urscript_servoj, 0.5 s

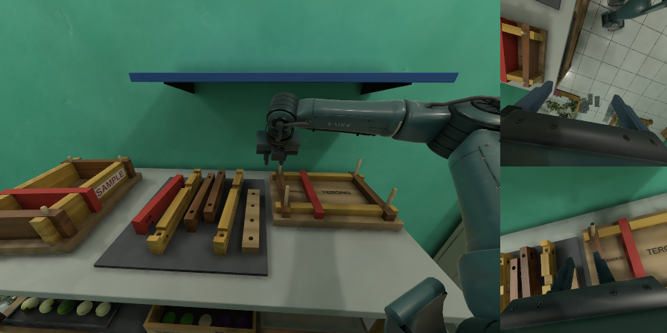R joints 121 52 -111 105 -104 82 78, 543 -299 994, 51 -24 -83, -44 -90 -1, 36. L joints 156 55 -129 76 -61 116 -95, 400 422 1156, 0 -1 -100, -94 34 0, 110. Torso joints 282. Base. Camera 113 -36 1238, 81 -34 -47, -39 -92 0
servoj([2.1201, 0.9143, -1.9287, 1.8299, -1.8123, 1.4257, 1.3566]) # right
rq_move(171) # right
servoj([2.7188, 0.9668, -2.2547, 1.3307, -1.0693, 2.0200, -1.6508]) # left
rq_move(0) # left
set_torso([0.282])
set_base([0.000, 0.000, 0.0000])

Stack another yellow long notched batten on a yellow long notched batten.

servoj([2.0735, 0.5234, -1.9011, 1.7129, -1.8923, 1.4646, 1.6313]) # right
rq_move(170) # right
servoj([2.7188, 0.9689, -2.2551, 1.3335, -1.0697, 2.0184, -1.6501]) # left
set_torso([0.283])
set_base([0.000, 0.000, 0.0001])
